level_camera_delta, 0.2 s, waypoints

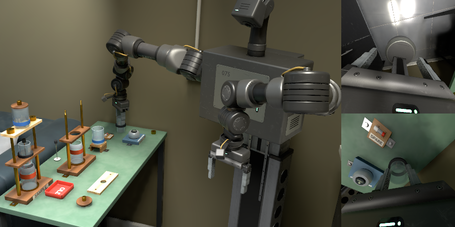R -240 789 1851, 0 100 0, -53 0 85, 43. L 196 619 1001, 0 100 0, -74 0 68, 110. Base. Camera 853, 1 37 93, 100 -3 0

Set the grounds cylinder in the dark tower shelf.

R500500500500500500490 L500500500 B500500500
